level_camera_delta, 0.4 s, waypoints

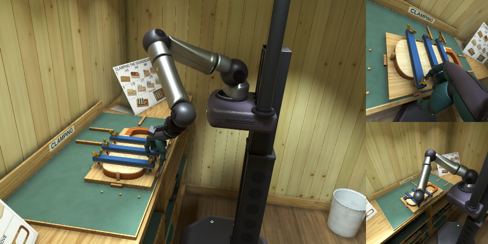R -74 540 880, -1 100 -1, -68 0 73, 34, tips 15 16 124, 18 87 126, 7 43 74, -10 41 66, -21 40 59. Base. Camera 647, 2 41 91, 100 -5 0

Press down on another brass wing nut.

R501500503500501499482t500500500i495474496m500501499r500500500l499500499 B500500500
